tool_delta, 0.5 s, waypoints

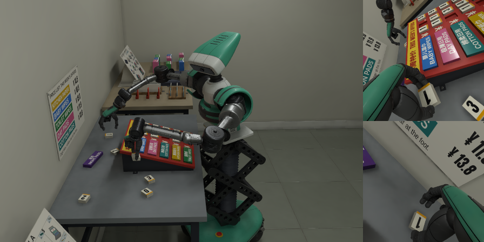R -446 890 1928, -1 100 -1, -98 -1 -20, 56, tips 15 11 124, 24 82 125, 6 82 126, -10 40 66, -21 39 60. L -233 831 1487, -11 99 -1, 26 2 -97, 41, tips 15 -18 124, 24 -74 125, 7 -74 125, -10 -41 57, -22 -41 51. Base. Camera 967, -1 41 91, 100 2 0

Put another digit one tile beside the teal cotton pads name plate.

R490501518501500499499t500500500i500500500m500500500r500500500l500500500 L592388490500493596485t501487498i499506499m500506499r500499499l501501500 B500500500
